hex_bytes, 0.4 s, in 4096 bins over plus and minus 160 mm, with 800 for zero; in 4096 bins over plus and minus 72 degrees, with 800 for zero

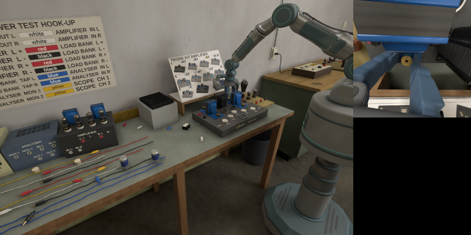R 334 535 1200, -7 100 -2, -95 -7 -31, 32. Base. Camera 589, -3 49 87, 100 7 0

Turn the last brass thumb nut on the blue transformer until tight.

84F8077F77FF832507A5F800800800
